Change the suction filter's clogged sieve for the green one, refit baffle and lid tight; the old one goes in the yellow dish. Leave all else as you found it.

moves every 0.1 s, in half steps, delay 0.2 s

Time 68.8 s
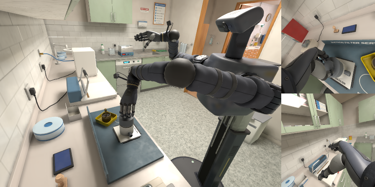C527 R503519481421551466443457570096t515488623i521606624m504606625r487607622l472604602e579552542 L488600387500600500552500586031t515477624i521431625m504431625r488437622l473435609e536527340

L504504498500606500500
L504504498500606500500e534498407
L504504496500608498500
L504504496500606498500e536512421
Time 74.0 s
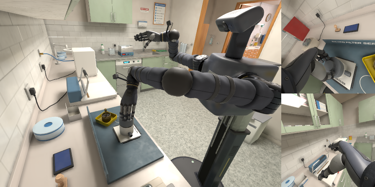C527 R503520480421551466443457570096t515488623i521606624m504606625r487607622l472604602e579552542 L488600386500600500502500600046t515484624i521423625m504423625r488423622l473420609e534534350

L500500498500488500500t500497500i500505500m500504500r500506500l500505500
Lt500501500i500505500m500504500r500506500l500505500
Li500505500m500504500r500506500l500505500
L500500500500504500500i500501500m500504500r500506500l500505500
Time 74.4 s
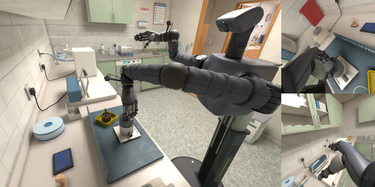C527 R503519480421551466443457570096t515488623i521606624m504606625r487607622l472604602e579552542 L488600386500600500479500598036t515481624i521430626m504429625r488431622l473428609e534534353

L500500500500526500500t501490499i500505499m500501500r500503500l500504500
L500500502500556500500t502478495i500510497m500504498
L500500502500582500500t502469491i500516495m500506497e509466456
L502500500500600500500i499517495m500508497
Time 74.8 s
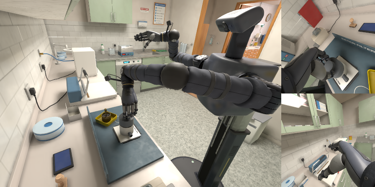C527 R503520480421551466443457570096t515488623i521606624m504606625r487607622l472604602e579552542 L488600386500600500493500600034t515480624i521431626m504431625r488436622l472433609e534532350

L502498498500606500500t502470490i499519494m501510497r500501500l500502500e519464426
L502498498500608498500t502469490i499520494m501511497
L502500498500608498500e528480411
L502500498502608500500
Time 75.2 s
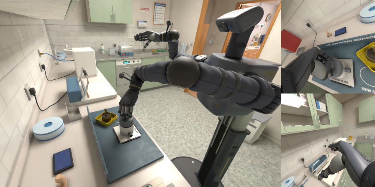C527 R503520481421551466443457570096t515488623i521606624m504606625r487607622l472604602e579552542 L488600387500600500564500577031t516477624i521431625m504431625r488436622l472434609e538525335

L504500498502610500500e536500405
L504500496500608500500
L502500496500596500500e533510431
L502500496500584500500e527500453
